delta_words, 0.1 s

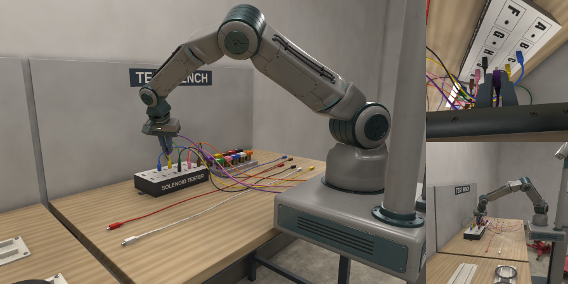R -164 223 1002, 8 89 46, -97 -3 23, 11. Base. Camera 377, 0 20 98, 100 1 0

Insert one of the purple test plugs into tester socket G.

R left 1 down 38 near 1 tipaway 5 ccw 2 tipright 2 close 11 B500500500
